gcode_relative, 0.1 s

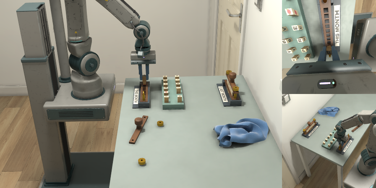R 337 -45 853, 0 0 -100, -100 -1 0, 17. Camera 405 -1619 1594, -5 88 -47, 100 3 -4

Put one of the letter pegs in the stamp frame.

G91 G1 X-0.1 Y0.0 Z-3.0 A0.0 B0.0 C0.0 S0.0
